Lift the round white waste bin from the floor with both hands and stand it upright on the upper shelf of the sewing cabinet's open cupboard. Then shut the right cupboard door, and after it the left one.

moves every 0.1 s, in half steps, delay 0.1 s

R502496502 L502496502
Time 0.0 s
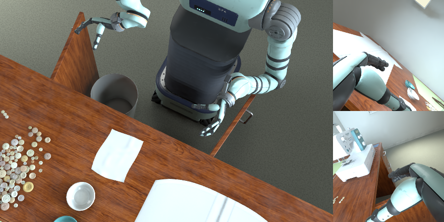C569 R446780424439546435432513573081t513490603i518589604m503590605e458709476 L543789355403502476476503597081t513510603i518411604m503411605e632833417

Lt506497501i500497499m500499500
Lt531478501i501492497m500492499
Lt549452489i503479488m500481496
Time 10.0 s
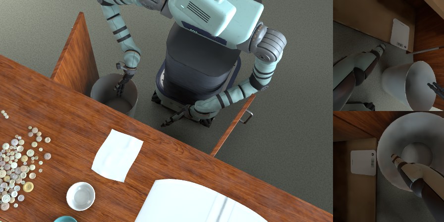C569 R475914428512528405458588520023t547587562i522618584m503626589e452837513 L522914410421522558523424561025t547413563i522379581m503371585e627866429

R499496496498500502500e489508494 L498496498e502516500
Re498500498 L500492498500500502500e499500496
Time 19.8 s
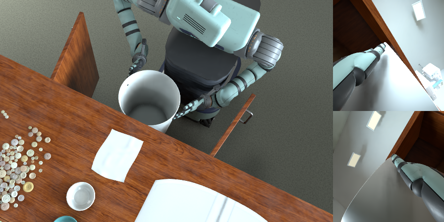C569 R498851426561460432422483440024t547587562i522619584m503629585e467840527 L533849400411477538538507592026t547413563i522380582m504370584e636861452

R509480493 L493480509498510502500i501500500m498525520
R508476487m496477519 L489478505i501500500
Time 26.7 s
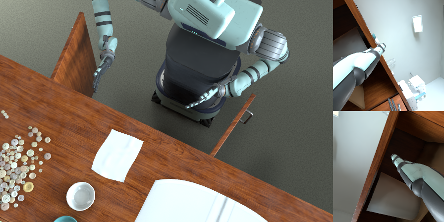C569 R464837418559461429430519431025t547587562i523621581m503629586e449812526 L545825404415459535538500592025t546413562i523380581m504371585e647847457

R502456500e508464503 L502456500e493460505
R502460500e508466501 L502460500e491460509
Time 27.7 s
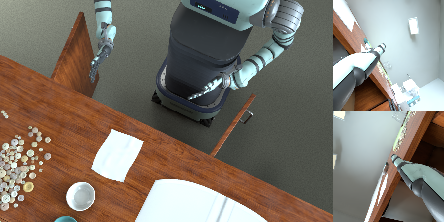C569 R464816418558462428430520432025t547587562i523621581m503629586e453792527 L545803404416459535538499592025t546413562i523380581m504371585e642824462

R500496500502500500500 L502498498
R500498500
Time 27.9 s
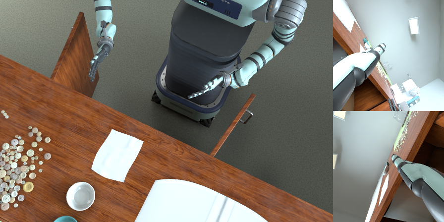C569 R464815418559462428430520432025t547587562i523621581m503629586e453791526 L545802404415459535538499592025t546413562i523380581m504371585e641823462

hold
R502494500
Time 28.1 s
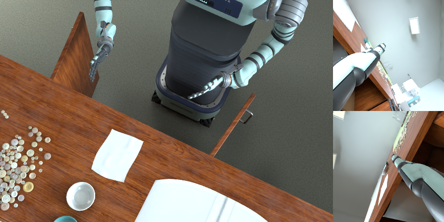C569 R463816418558462428430521432025t547587562i523621581m503629586e453791526 L545803404415460534538498592025t546413562i523380581m504371585e641823462

R504494503500500500500
R490488511502498500500 L517490494499502494500
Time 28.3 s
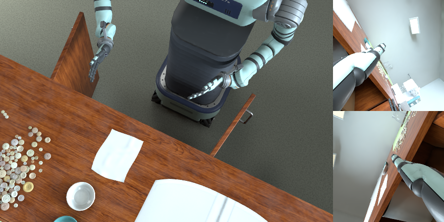C569 R463816417558462428430521432025t547587562i523621581m503629586e453791526 L545803404415460534538498592025t546413562i523380581m504371585e641823462

R468480524508496501500 L541480479500506486500
R449474535512494500500 L565474465499508478500
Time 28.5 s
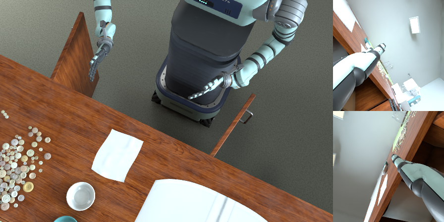C569 R461815419559464428430522432025t547587562i523621581m503629586e451786528 L547802402414463536539497592025t546413562i523380581m504371585e649821457

R433470543512492498500 L581476453500510472500
R425470546512490498500 L586484445502510470500
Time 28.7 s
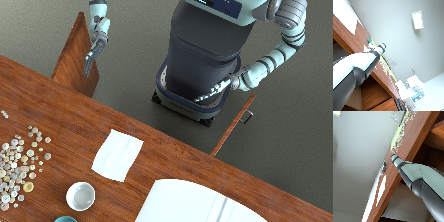C569 R455812423561467428432526431025t547587562i523621581m503629586e447776529 L555800398412472539542493590025t546413562i523380581m504371585e663815446

R422474550515490496500 L585494443504508470500
R422480552515492494500 L583506443506508469500
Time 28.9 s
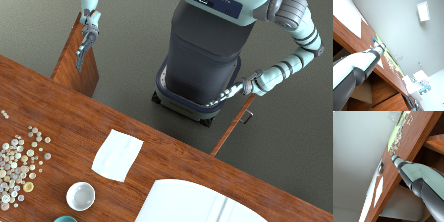C569 R446810429563471429435530430025t547587562i523621581m503629586e444766528 L565799392411482542544487589025t546413562i523380581m504371585e674805438

R422484554515492494500 L582518445511506467500
R424490556517490492500 L581534453512504469500
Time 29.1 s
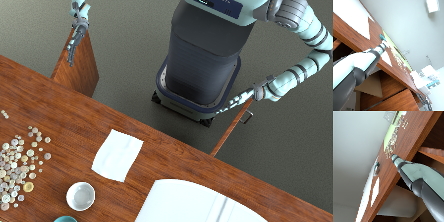C569 R437808434565474429438536430025t547587562i523621581m503629586e443758527 L574801386411492544545478587025t546413562i523380581m504371585e681796433

R427500561517488490500 L576548462512504469500
R434512566520488489500 L568562475515502468500
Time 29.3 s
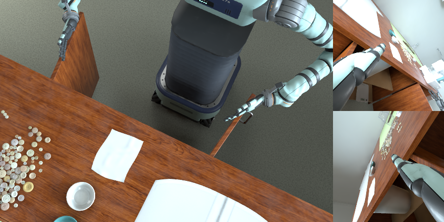C569 R429808440567477430442543431025t547587562i523621581m503629586e442754526 L582806381411500545543469585025t546413562i523380581m504371585e684789431

R444524569522486487500 L560572490519502468500
R460538569524484485500 L550572505518502474500
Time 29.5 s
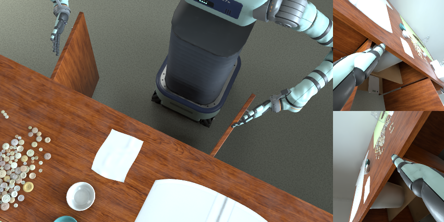C569 R422810448570479431448551432025t547587562i523621581m503629586e442755525 L589814378412508546539458582025t546413562i523380581m504371585e687784430

R479554566524486485500 L535562513515500480500
R496560558522486485500 L522548515510500483500
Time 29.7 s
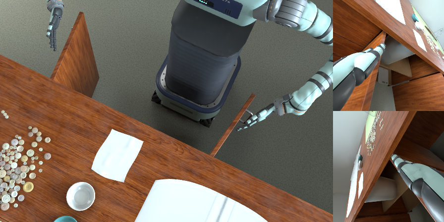C569 R418815455573481434455560434025t547587562i523621581m503629586e442759525 L594822379413513547536450579025t546413562i523380581m504371585e688782430

R508556546520488489500 L514534514508500489500
R525540526511492491500 L511520510505500493500
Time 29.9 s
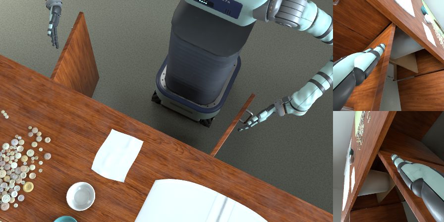C569 R418822461575483436462568437025t547587562i523621581m503629586e442764524 L596827381414515548533445577025t546413562i523380581m504371585e688782429

R544516504503500496500 L505506505
R556504492495508495500
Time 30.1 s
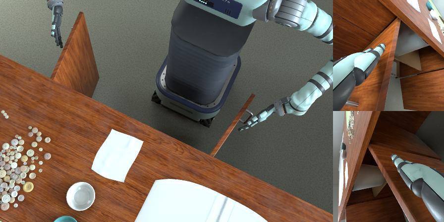C569 R421826463575482437465571439025t547587562i523621581m503629586e442763525 L597829382414516548531443576025t546413562i523380581m504371585e688781429

R562500488487514492500 L502498502
R569502483483518490500
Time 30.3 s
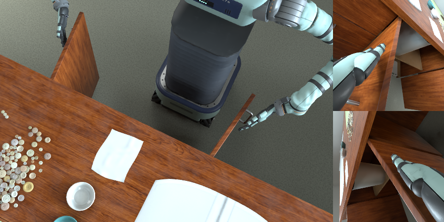C569 R427827462572479434464570438027t547587562i523621581m505631583e443762528 L597829382414517548531443576025t546413562i523380581m504371585e688781429

R572502474482520487500m498497503
R571500465480520485500m499498503
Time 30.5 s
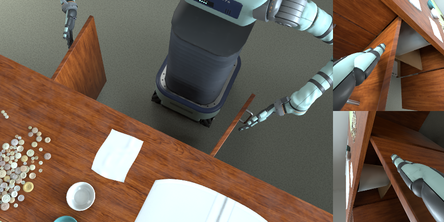C569 R435827459566472430462567436026t547587562i523621581m504630584e445763531 L597829382414517548531443576025t546413562i523380581m504371585e688781429

R568500461482520485500m499498502
R563500454484518486500m499498502
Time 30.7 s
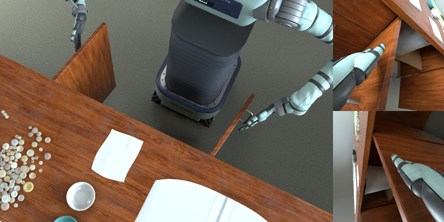C569 R440827456560465428461565435026t547587562i523621581m504630585e446765532 L597829382414517548531443576025t546413562i523380581m504371585e688781429

R558500447486516486500
R553500441488516484500
